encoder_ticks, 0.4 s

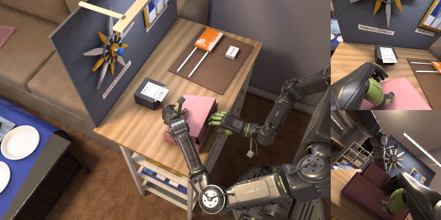R joints 28 14 -83 109 -54 -81 80, 427 57 74, 73 8 -67, 67 9 74, 28, tips 15 25 124, 21 69 125, 4 68 125, -13 69 121, -28 71 109. L joints 56 34 -63 82 69 -42 64, 595 59 99, -8 -76 -64, -98 -8 21, 45, tips 17 -18 124, 21 -78 125, 4 -77 125, -12 -78 121, -27 -80 109. Torso joints 422. Base. Camera 212 681 1222, 32 -44 -84, -86 -51 -6
2361,2203,1108,3289,1435,1131,2961,28,15,25,124,21,69,125,4,68,125,-13,69,121,-28,71,109,2683,2440,1336,2983,2832,1568,2774,45,17,-18,124,21,-78,125,4,-77,125,-12,-78,121,-27,-80,109,422,0,0,2048

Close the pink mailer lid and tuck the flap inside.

2364,2194,1115,3347,1448,1090,2909,16,15,30,124,21,62,125,4,60,125,-13,60,121,-28,62,109,2648,2455,1336,3027,2735,1625,2807,50,7,-13,124,21,-78,126,4,-77,125,-13,-77,121,-27,-80,109,423,0,0,2048
